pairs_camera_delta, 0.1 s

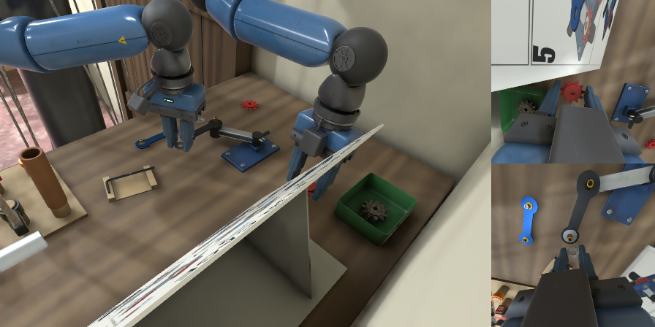R -130 -44 614, -6 73 68, 96 23 -16, 23. L 108 34 547, -20 80 57, -69 -52 50, 47. Base. Camera 1276, 6 -73 -68

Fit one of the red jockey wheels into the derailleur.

R: position x=+1 y=-14 z=-13 grip=-23 | L: position x=+2 y=-13 z=-13 rotation rx=+0.0 ry=+0.0 rz=+0.1 grip=-10 | base forward=+0 left=+0 turn_left=+0.0
